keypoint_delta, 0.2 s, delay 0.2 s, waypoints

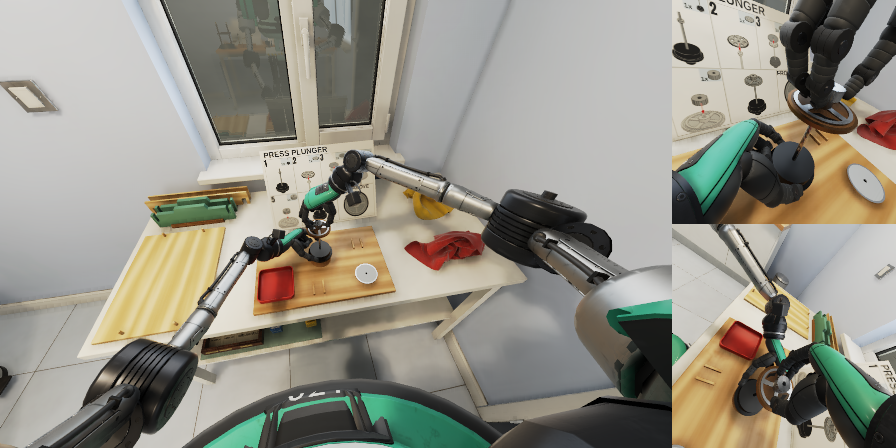R -47 480 438, 1 100 0, -100 1 -1, 32, tips 15 24 124, 24 71 125, 6 71 125, -10 41 59, -22 40 54. L -63 611 441, 76 65 -8, -10 0 -99, 40, tips 16 -9 124, 16 -84 125, 6 -45 63, -10 -43 56, -22 -42 51. Base. Head -9 47. Camera 1436, 0 74 67, 100 0 0

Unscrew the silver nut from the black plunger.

R499500499490501461508501535t500500500i500500500m501499500r500499505l501500504 L500506498503499516499499486t498467494i502532494m500500500r500500500l501501501 B500501500 E504498
